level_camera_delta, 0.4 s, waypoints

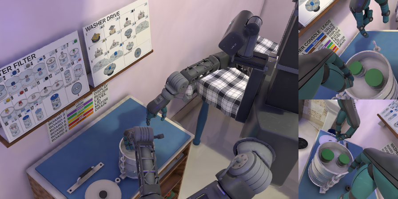R 107 1163 1093, 0 100 0, -89 0 -47, 40, tips 15 9 124, 15 84 126, 6 43 74, -10 40 66. L 12 1175 942, 0 100 0, 39 0 -92, 0, tips 15 -45 124, 21 -54 125, 4 -50 125, -13 -51 122. Base. Camera 1390, 5 68 73, 100 -7 0

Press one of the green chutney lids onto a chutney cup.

R536484585500520500499t500500500i500500500m500501499r500500499 L544523529500486500501t500498500i500502500m500500499r500499500 B500500500
